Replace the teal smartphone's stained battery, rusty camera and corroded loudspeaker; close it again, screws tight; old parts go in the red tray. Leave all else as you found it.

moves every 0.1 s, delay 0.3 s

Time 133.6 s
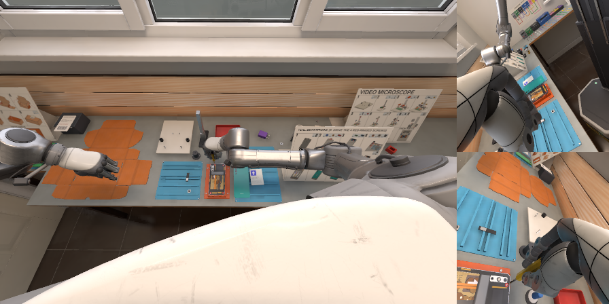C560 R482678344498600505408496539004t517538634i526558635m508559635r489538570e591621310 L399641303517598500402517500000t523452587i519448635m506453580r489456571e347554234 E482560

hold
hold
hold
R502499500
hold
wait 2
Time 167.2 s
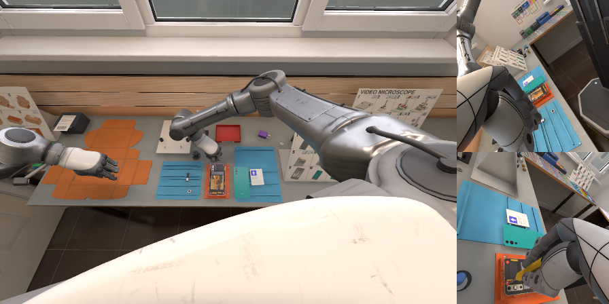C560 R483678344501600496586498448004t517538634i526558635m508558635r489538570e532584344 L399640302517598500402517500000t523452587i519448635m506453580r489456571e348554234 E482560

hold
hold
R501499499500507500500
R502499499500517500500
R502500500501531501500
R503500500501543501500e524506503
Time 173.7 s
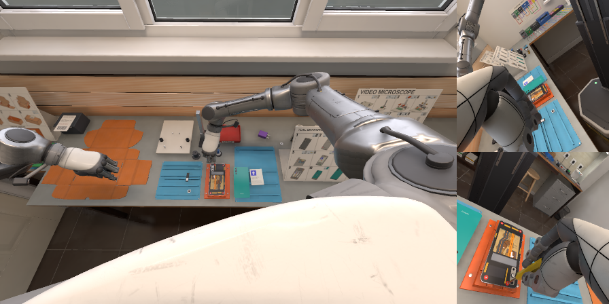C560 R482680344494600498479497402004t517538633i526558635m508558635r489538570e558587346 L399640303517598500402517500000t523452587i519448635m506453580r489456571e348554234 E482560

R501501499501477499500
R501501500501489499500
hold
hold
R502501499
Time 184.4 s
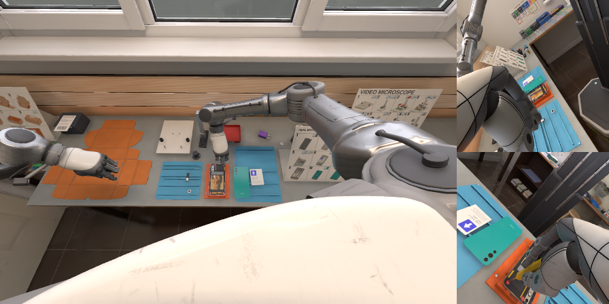C560 R494681344497600495531497405004t517538634i526558635m508558635r489538570e556591344 L399641303517598500402517500000t523452587i519448635m506453580r489456571e348554234 E482560

R501500499501454499500
R501501499501467500500
R500501499501482500500
hold
hold
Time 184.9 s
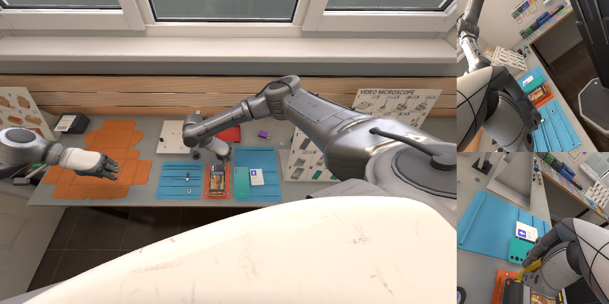C560 R494680344502600497597497476004t517538634i526558635m508558635r489538570e542588345 L399641303517598500402517500000t523452587i519448635m506453580r489456571e348554234 E482560

hold
R501498500e497496501
R501497500500501500500e495491503
R501494500500508500500e495488504
R502493499500517500500e500493503
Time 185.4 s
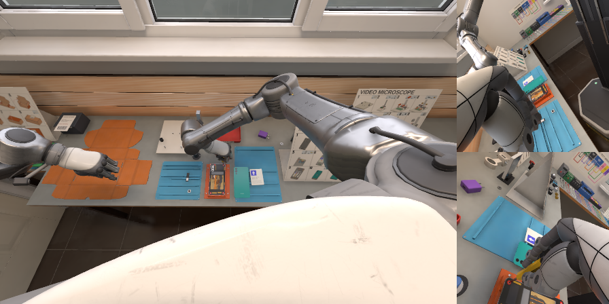C560 R494680344502600497599497486004t517538634i526559635m508558635r489538570e541587345 L399641303517598500402517500000t523452587i519448635m506453580r489456571e348554234 E482560

R502493499500531500500e508500501
R502497499500543501500e514506500
R502498500500551501500
R502499500499554501500
R502499500499555500500e536514495
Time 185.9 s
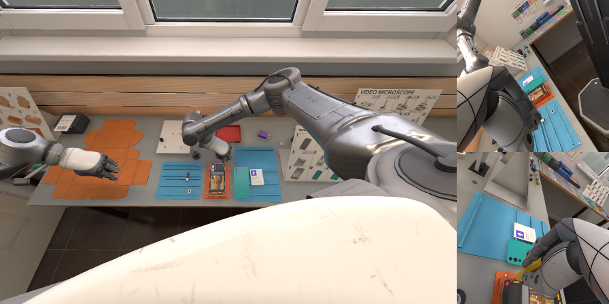C560 R494678344501600497589497455004t517538634i526559635m508558635r489538570e542584346 L399641303517598500402517500000t523452587i519448635m506453580r489456571e348554234 E482560

R502499500499555500500
R502500499500555501500
R502499500500555501500
R503499499500556501500e553505487
R503499499500556501500
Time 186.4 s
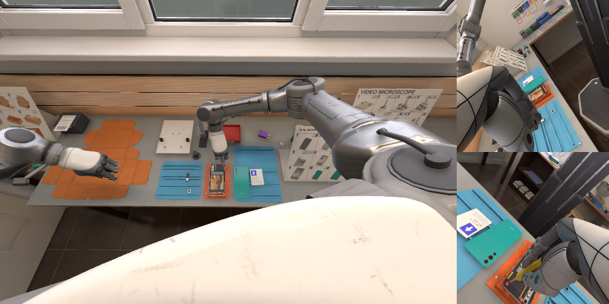C560 R494678344499600498513498401004t517538634i526559635m508558635r489538570e558589345 L399640302517598500402517499000t523452587i519448635m506453580r489456571e348554234 E482560

R502500500501555502500
R502501500501555502500
R502500499501554502500
R500499497500553502500
R499498496501553502500e527556439
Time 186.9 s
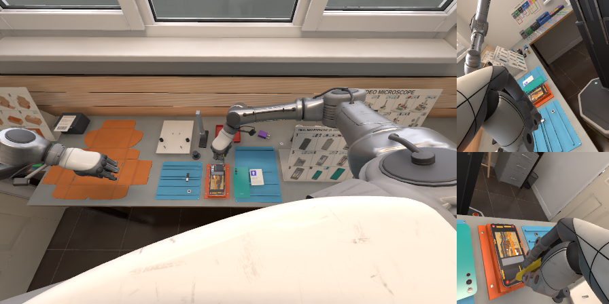C560 R494678345499600501417499444004t517538634i526559635m508558635r489538570e590593336 L399641302517598500402517500000t523452587i519448635m506453580r489456571e347554234 E482560

R499499497502554502500e512571424
R500499498502556501500
R501499499502556501500
R502500500502555500500
R501500500502551499500
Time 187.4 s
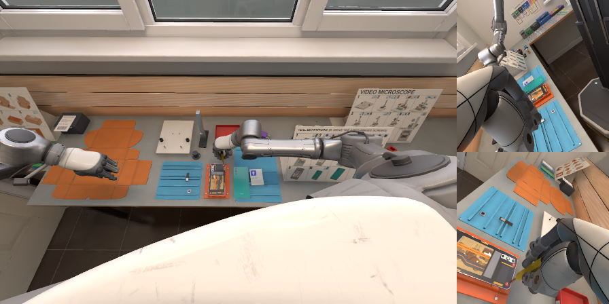C560 R493678344499600501407499536004t517538634i526559635m508558635r489538570e599620305 L399640303517598500402517499000t523452587i519448635m506453580r489456571e347554234 E482560

R501500500502540498500
R501500499502527498500
R501500499502514499500
R502499499
hold
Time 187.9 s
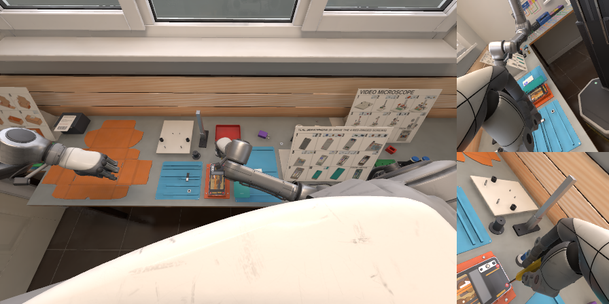C560 R494678345500600502455498589004t517538634i526559635m508558635r489538570e583639280 L399641303518598500402518500000t523452587i519448635m506453580r489456571e348554235 E482560

hold
hold
hold
R500499499
hold
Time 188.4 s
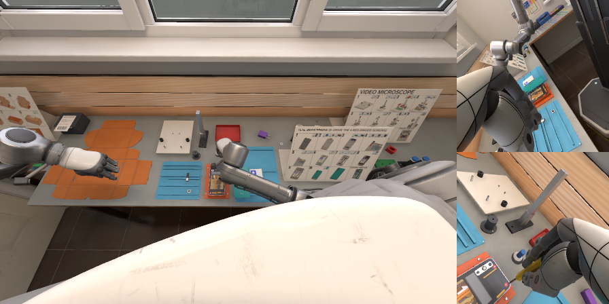C560 R494678345501600503462497593004t517538634i526559635m508558635r489538570e578641276 L399641303517598500402517500000t523452587i519448635m506453580r489456571e347554235 E482560

R500500500
hold
R501499499
hold
R501499498501500500500
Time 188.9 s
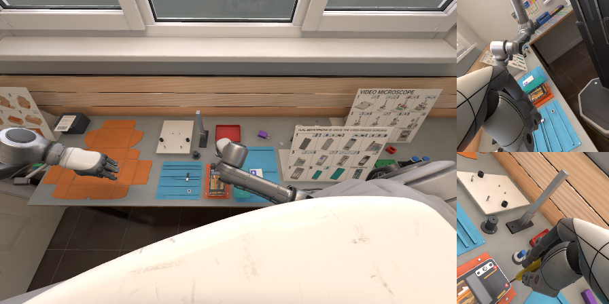C560 R493678345501600503462497593004t517538634i526559635m508558635r489538570e578641276 L399641303517598500402517500000t523452587i519448635m506453580r489456571e348554235 E482560

R501499497503500499500
R502500496504500499500
R502502497
R501503499
R501504500
hold
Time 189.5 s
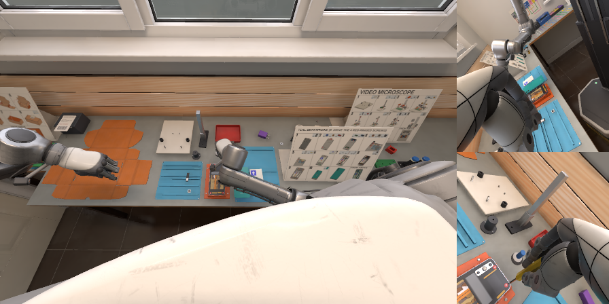C560 R494678344503600507462494592004t517538634i526559635m508558635r489538570e579641274 L399641303517598500402517500000t523452587i519448635m506453580r489456571e348554235 E482560

hold
hold
hold
hold
R502500500
hold
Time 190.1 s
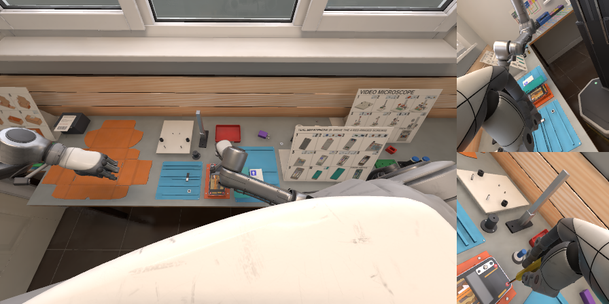C560 R494680344503600507462494592004t517538634i526559635m508558635r489538570e578641274 L399641303517598500402517500000t523452587i519448635m506453580r489456571e348554235 E482560

hold
R501499499
hold
hold
hold
R500499499
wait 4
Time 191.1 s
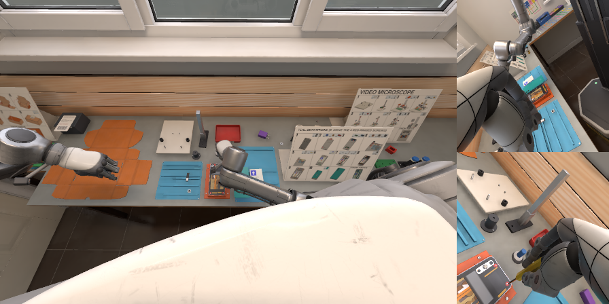C560 R494680344503600507462494592004t517538634i526559635m508558635r489538570e578641274 L399641303517598500402517500000t523452587i519448635m506453580r489456571e348554235 E482560

hold
R501500500
R501501500
R501502500
R502504500
R502504500
R502504499
R502503499500496500500
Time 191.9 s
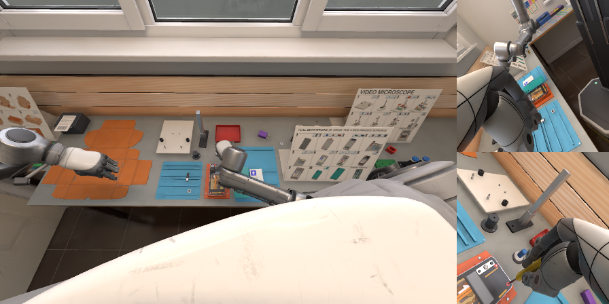C560 R493681344502600507462494592004t517538634i526559635m508558635r489538570e578641274 L399641303517598500402517500000t523452587i519448635m506453580r489456571e348554235 E482560

R502502499500486500500
R502502500500472500500
R503502500499458500500
R503502499499449500500
R503502499499446500500
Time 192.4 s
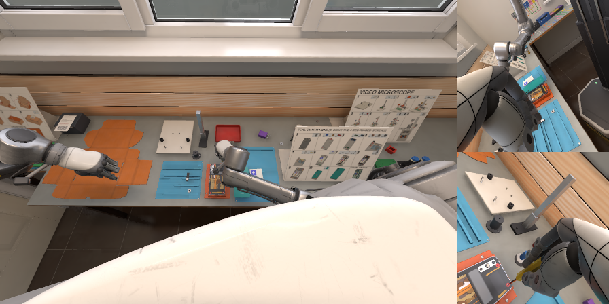C560 R493681345501600508444494583004t517538633i526559635m508558635r489538570e585638279 L399641303518598500402518500000t523452587i519448635m506453580r489456571e348554235 E482560

R504501500499448501500
R504501500498450501500
R504501501498455501500
R505501502498461500500
R505501501498466499500
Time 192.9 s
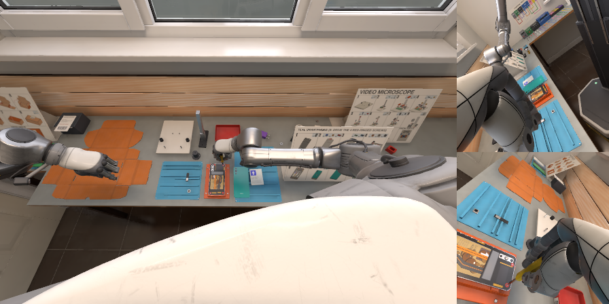C560 R492681344496600508401494515004t517538633i526559635m508558635r489538570e601617309 L398641303517598500402517500000t523452587i519448635m506453580r489456571e347554235 E482560

R504501501498470499500
R503501500498469499500
R502501499498463499500
R501500499499456498500
R500500499499451498500
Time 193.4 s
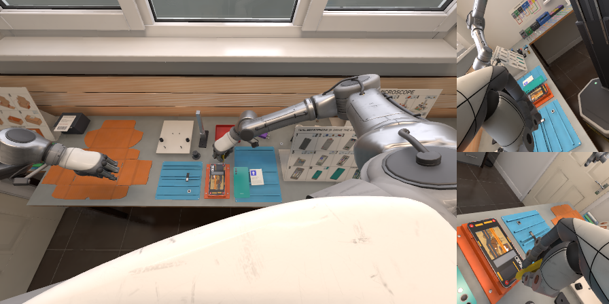C560 R494681345493600503416495447004t517538634i526558635m508558635r489538570e588582342 L399641303517598500402517500000t523452587i519448635m506453580r489456571e348554234 E482560

R500501499499448498500
R500501499500446498500
R500501499501446498500
R501501499501446498500
R502501499501446498500
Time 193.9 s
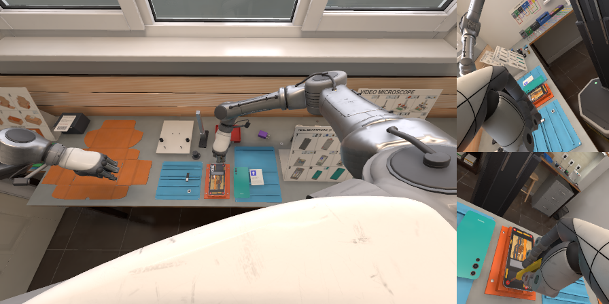C560 R494681344494600497486496401004t517538634i526558635m508558635r489538570e566585346 L399641303517598500402517500000t523452587i519448635m506453580r489456571e348554234 E482560

R501501499501446499500
R501501499502446499500
R501501500502446499500
R501501500502451499500
R501501499501461499500
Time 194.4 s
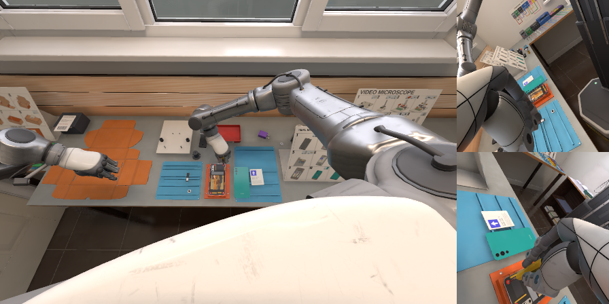C560 R494681344499600495574498432004t517538634i526558635m508558635r489538570e545585347 L399641303517598500402517500000t523452587i519448635m506453580r489456571e348554234 E482560

R501501499501474500500
R502501499501487500500
R502501500
hold
hold
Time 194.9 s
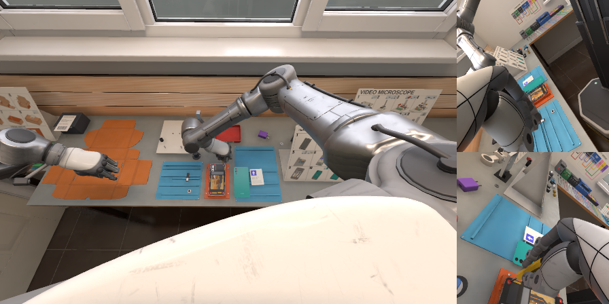C560 R494681344502600497599498486004t517538634i526558635m508558635r489538570e538583347 L399641303517598500402517500000t523452587i519448635m506453580r489456571e348554234 E482560

R501498499
R501497499500501500500
R502495500500507500500
R502493500500515500500
R502493500500528500500
R502495499500540500500
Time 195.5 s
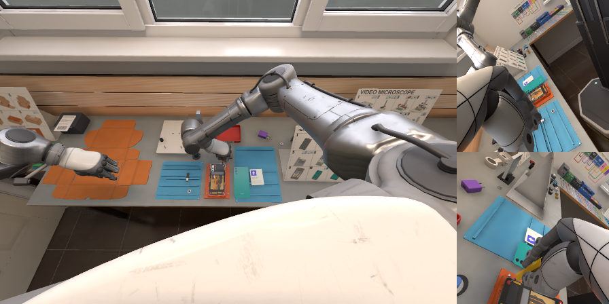C560 R494680344502600497599498485004t517538634i526559635m508558635r489538570e539582347 L399641303517598500402517500000t523452587i519448635m506453580r489456571e348554234 E482560

R502497500500548500500
R502497500500551500500e524505500
R502498500500552500500
R502498500500553501500
R502499499500553501500e543505497
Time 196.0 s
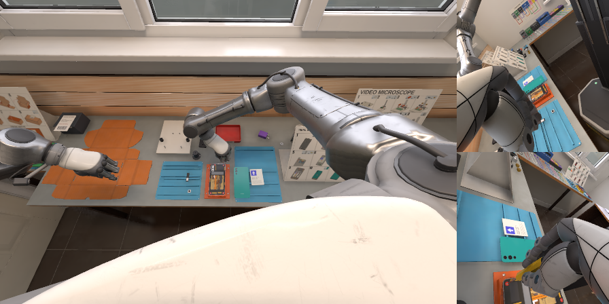C560 R494678344500600497570498429004t517538634i526559635m508558635r489538570e548585347 L399641303517598500402517500000t523452587i519448635m506453580r489456571e348554234 E482560

R502499499499553501500
R502499499499553501500
R502499500500553501500e551502489
R502499500501553501500
R503500500501553501500
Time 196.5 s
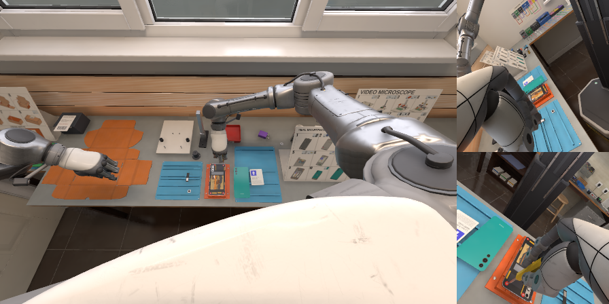C560 R494677344498600498482498402004t517538634i526559635m508558635r489538570e570587345 L399641302517598500402517500000t523452587i519448635m506453580r489456571e348554234 E482560

R503500498501552502500
R501499497500551502500e544527465
R499499496500550503500
R500500497501550502500e528565436
R500499498502549501500
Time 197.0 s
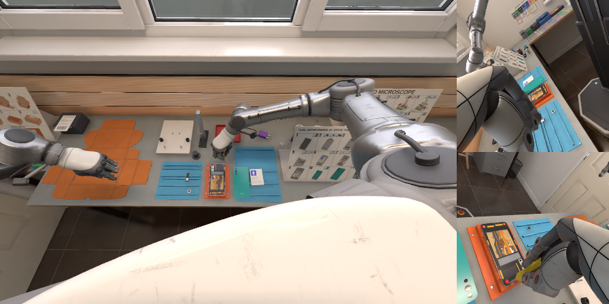C560 R494677345499600501414500449004t517538634i526559635m508558635r489538570e590587339 L399640302517598500402517499000t523452587i519448635m506453580r489456571e347554234 E482560

R501499499502548501500
R501499500503539501500
R501500500502527500500
R501500500502514500500
R501500499
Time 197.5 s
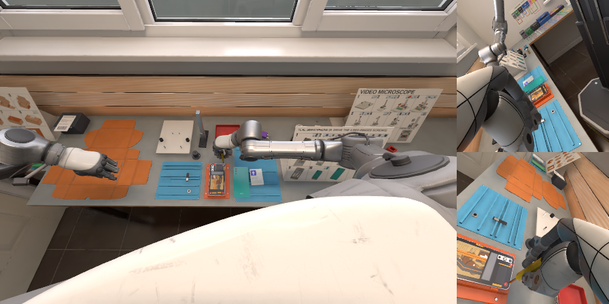C560 R493677345499600501409498541004t517538634i526559635m508558635r489538570e600621304 L399640303517598500402517499000t523452587i519448635m506453580r489456571e347554234 E482560

hold
hold
hold
hold
hold
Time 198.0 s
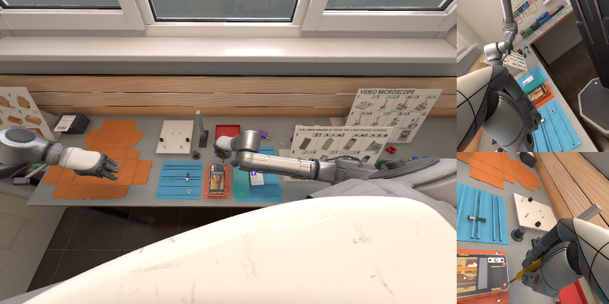C560 R494677345499600503417497556004t517538634i526559635m508558635r489538570e598625298 L399641303517598500402517500000t523452587i519448635m506453580r489456571e347554234 E482560

R500500499
hold
hold
hold
Re496503497
R500499499e491511487
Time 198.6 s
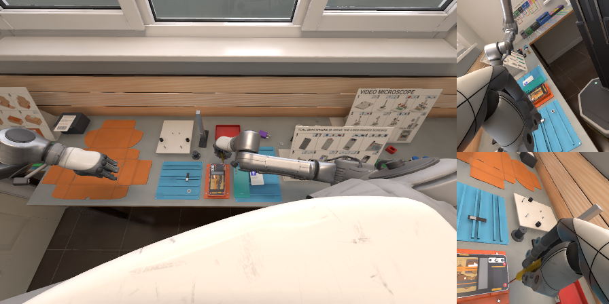C560 R494677345499600504417497556004t517538634i526559635m508558635r489538570e598625298 L399640303517598500402517500000t523452587i519448635m506453580r489456571e347554234 E482560

Re486517478
Re485518476
hold
hold
R502499500
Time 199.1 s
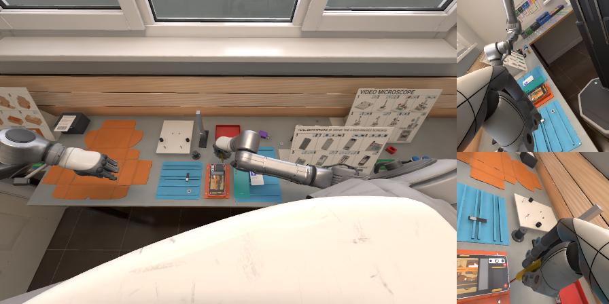C560 R493677345499600503417497556004t517538634i526559635m508558635r489538570e594631290 L399641303517598500402517500000t523452587i519448635m506453580r489456571e347554234 E482560

hold
hold
R501499499500507500500
R501499499500515500500
R501499499500525499500
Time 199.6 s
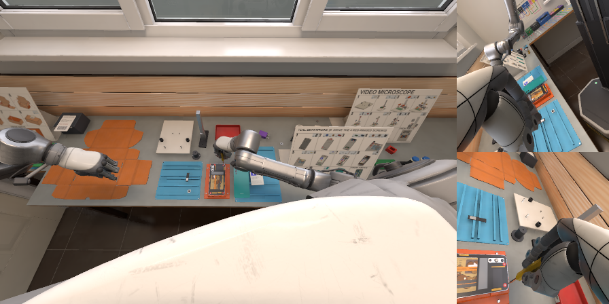C560 R493677345499600504417497556004t517538634i526559635m508558635r489538570e593632289 L399641303517598500402517500000t523452587i519448635m506453580r489456571e347554234 E482560

R500498499500533499500
R500499499501534499500
R501501499501528499500
R501502499501516499500
R502502499501507499500
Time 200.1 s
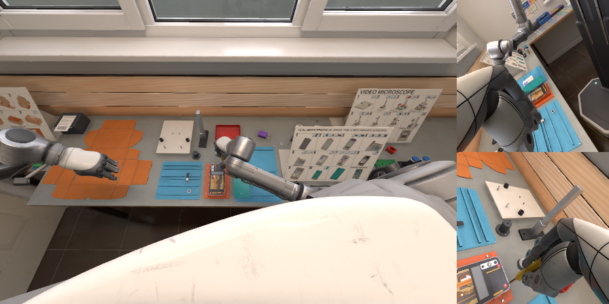C560 R494677345501600503449498586004t517538634i526559635m508558635r489538570e579641274 L399641303517598500402517500000t523452587i519448635m506453580r489456571e347554235 E482560

R502501500
hold
hold
hold
R500500497502500500500
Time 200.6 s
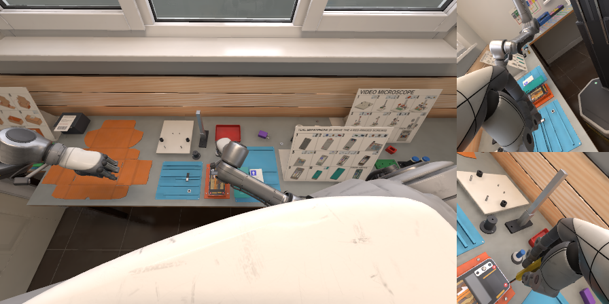C560 R494678345502600503463498593004t517538634i526559635m508558635r489538570e573643269 L399641303517598500402517500000t523452587i519448635m506453580r489456571e348554235 E482560

R500500495504500500500
R500502496
R501503498
R501505499
R501504500
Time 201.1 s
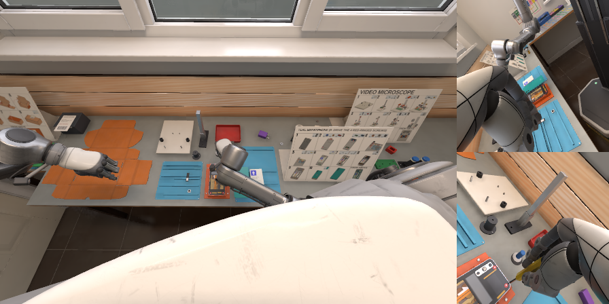C560 R493678344502600507463494593004t517538634i526559635m508558635r489538570e573643268 L399641303517598500402517500000t523452587i519448635m506453580r489456571e348554235 E482560

R501502499
hold
hold
hold
R501500500
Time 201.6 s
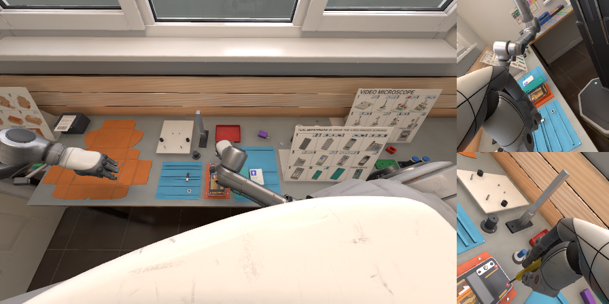C560 R493680344502600507463494593004t517538634i526559635m508558635r489538570e573644267 L399641303517598500402517500000t523452587i519448635m506453580r489456571e348554235 E482560

hold
R502499500
R502499500
hold
hold
hold
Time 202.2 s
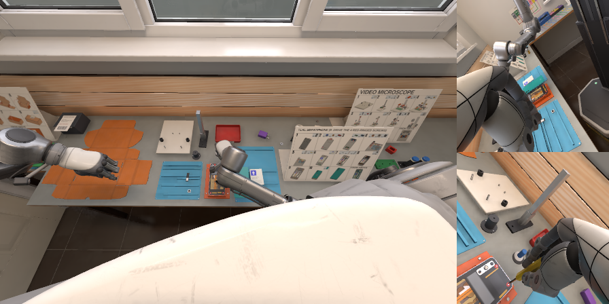C560 R493680344502600507463494593004t517538634i526559635m508558635r489538570e573644267 L399641303517598500402517500000t523452587i519448635m506453580r489456571e348554235 E482560

hold
hold
hold
R502500500
hold
R502499500
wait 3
R501500499
R501501499
R501502499
R501503499
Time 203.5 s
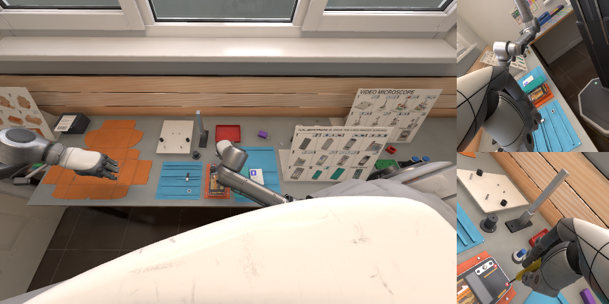C560 R494680344502600507463494593004t517538634i526559635m508558635r489538570e574643267 L399641303517598500402517500000t523452587i519448635m506453580r489456571e348554235 E482560

R501504499
R501503499
R502502500500494500500
R502501500500483500500
R502501500500469500500
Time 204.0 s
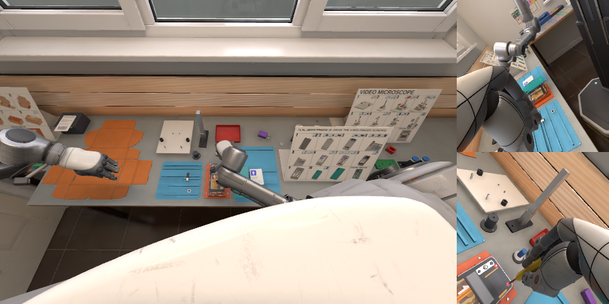C560 R494681345502600507463494593004t517538634i526559635m508558635r489538570e573644267 L399641303517598500402517500000t523452587i519448635m506453580r489456571e348554235 E482560

R502501500500455500500
R503501500499446500500
R503501500499443501500
R503501500498445501500
R504501500498449501500
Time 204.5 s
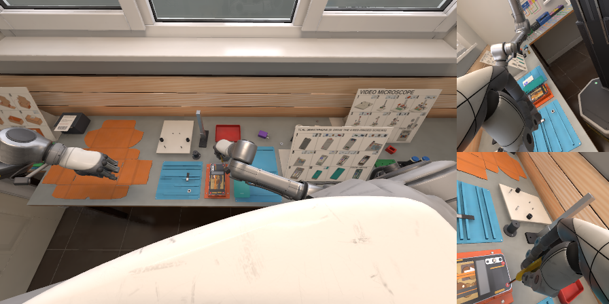C560 R493681345499600508416495554004t517538634i526559635m508558635r489538570e593632289 L399641303517598500402517500000t523452587i519448635m506453580r489456571e347554235 E482560

R504501501498454501500
R504500502498459500500
R504500501498460499500
R503500500498458499500
R501500500498454499500
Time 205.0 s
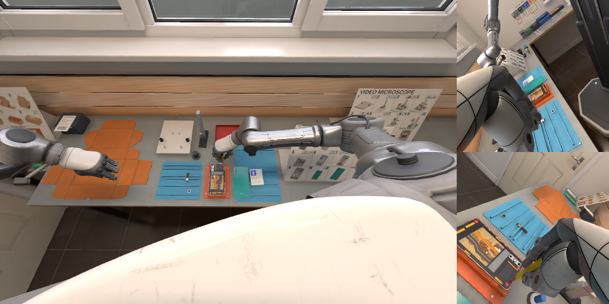C560 R493681344493600505405495470004t517538634i526559635m508558635r489538570e597598329 L399641303517598500402517500000t523452587i519448635m506453580r489456571e347554235 E482560

R500500499499449499500
R500500499499445499500
R500501499499443498500
R500501500500443498500
R500500500501443498500
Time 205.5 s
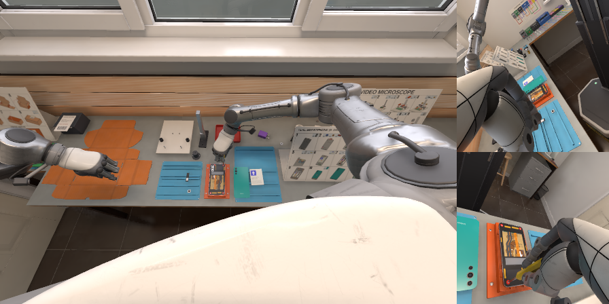C560 R494681344493600499460496408004t517538634i526558635m508558635r489538570e576590342 L399641303517598500402517500000t523452587i519448635m506453580r489456571e347554234 E482560

R500501499502443498500
R500501499502443498500
R501500500502443499500
R501501500502443499500
R500501499501449499500
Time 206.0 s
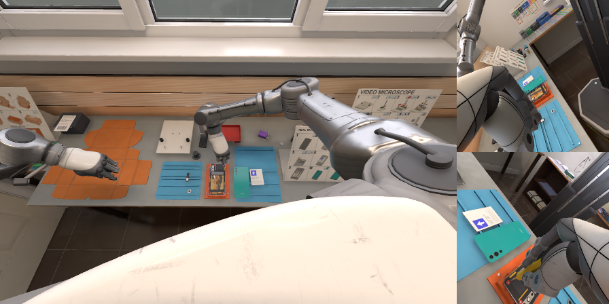C560 R494681344498600496557498418004t517538634i526558635m508558635r489538570e550589345 L399641303517598500402517500000t523452587i519448635m506453580r489456571e348554234 E482560

R500501499501460499500
R501501499501474500500
R501501499501488500500
hold
hold
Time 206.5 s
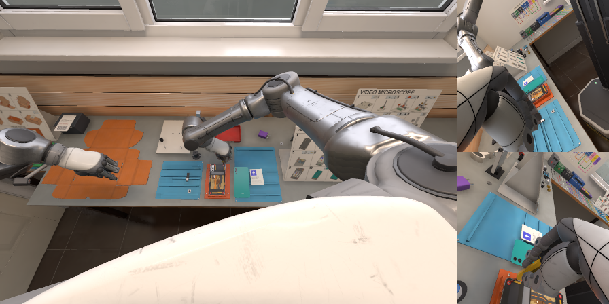C560 R494681344502600496598498482004t517538634i526558635m508558635r489538570e541586346 L399641303517598500402517500000t523452587i519448635m506453580r489456571e348554235 E482560

R501498500
R501496500500501500500
R501494500500507500500
R501493499500517500500
R501494499500531500500
R501497499500543500500
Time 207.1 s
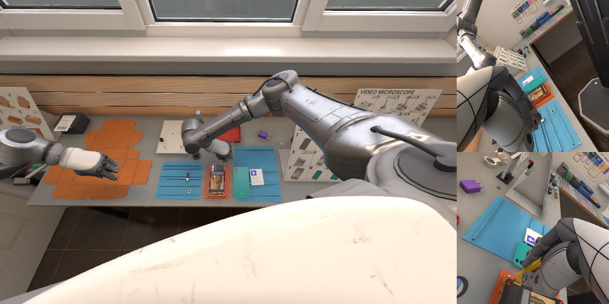C560 R494680344502600497599497484004t517538634i526559635m508558635r489538570e541586346 L399641303517598500402517500000t523452587i519448635m506453580r489456571e348554234 E482560

R502499500500550500500
R502499500500554500500e526508498
R502499500500555500500
R502499500500555500500
R502499499499555501500e545506494
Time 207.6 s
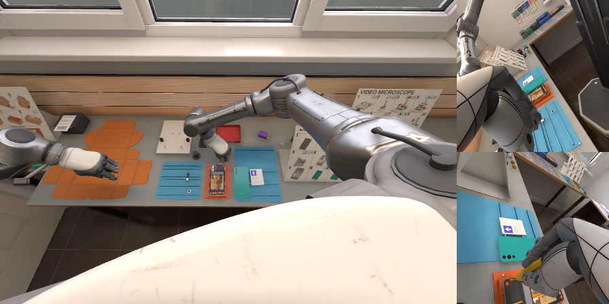C560 R494678344500600497566497425004t517538634i526559635m508558635r489538570e551589345 L399641302517598500402517500000t523452587i519448635m506453580r489456571e348554234 E482560

R502499499499555501500
R502499500500555501500
R502500499500555501500e553505484
R502500499500555501500
R502500500501556501500
